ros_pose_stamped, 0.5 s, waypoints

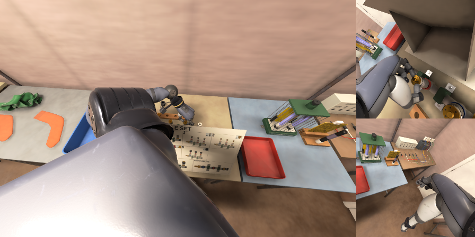R 475 -354 537, 0 0 -100, 100 0 0, 96, tips 15 -12 123, 21 106 124, 4 106 125, -13 107 122, -28 104 102. L 325 334 104, 0 0 -100, -42 91 0, 10, tips 18 -29 106, 18 -64 108, 7 -45 65, -10 -42 58, -22 -41 52. Base. Head 57 58. Camera 88 57 735, 29 44 -85, 83 -55 0
right_pose: {position: {x: 0.4754, y: -0.3543, z: 0.5374}, orientation: {x: -0.707, y: -0.707, z: 0.000, w: 0.000}}
right_gripper: {position: 0.0960}
right_thumb: {thumb_x: 0.0149, thumb_y: -0.0121, thumb_z: 0.1231}
right_index: {index_x: 0.0211, index_y: 0.1057, index_z: 0.1242}
right_middle: {middle_x: 0.0039, middle_y: 0.1063, middle_z: 0.1253}
right_ring: {ring_x: -0.0125, ring_y: 0.1067, ring_z: 0.1216}
right_little: {little_x: -0.0282, little_y: 0.1044, little_z: 0.1022}
left_pose: {position: {x: 0.3251, y: 0.3341, z: 0.1038}, orientation: {x: -0.214, y: 0.977, z: -0.001, w: 0.002}}
left_gripper: {position: 0.0099}
left_thumb: {thumb_x: 0.0177, thumb_y: -0.0293, thumb_z: 0.1065}
left_index: {index_x: 0.0181, index_y: -0.0637, index_z: 0.1076}
left_middle: {middle_x: 0.0065, middle_y: -0.0446, middle_z: 0.0647}
left_ring: {ring_x: -0.0103, ring_y: -0.0418, ring_z: 0.0578}
left_little: {little_x: -0.0216, little_y: -0.0413, little_z: 0.0518}
base: {forward: 0.0000, left: 0.0000, turn_left: 0.000}
head: {pan: 0.987, tilt: 1.013}

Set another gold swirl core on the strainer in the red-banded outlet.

right_pose: {position: {x: 0.4755, y: -0.3542, z: 0.5374}, orientation: {x: -0.707, y: -0.707, z: 0.000, w: 0.000}}
right_thumb: {thumb_x: 0.0149, thumb_y: -0.0120, thumb_z: 0.1231}
left_pose: {position: {x: 0.3251, y: 0.3342, z: 0.1039}, orientation: {x: -0.214, y: 0.977, z: -0.001, w: 0.002}}
left_gripper: {position: 0.0165}
left_thumb: {thumb_x: 0.0177, thumb_y: -0.0244, thumb_z: 0.1073}
left_index: {index_x: 0.0179, index_y: -0.0686, index_z: 0.1079}
left_middle: {middle_x: 0.0065, middle_y: -0.0447, middle_z: 0.0647}
left_ring: {ring_x: -0.0105, ring_y: -0.0419, ring_z: 0.0577}
left_little: {little_x: -0.0213, little_y: -0.0413, little_z: 0.0516}
base: {forward: 0.0001, left: 0.0000, turn_left: 0.000}
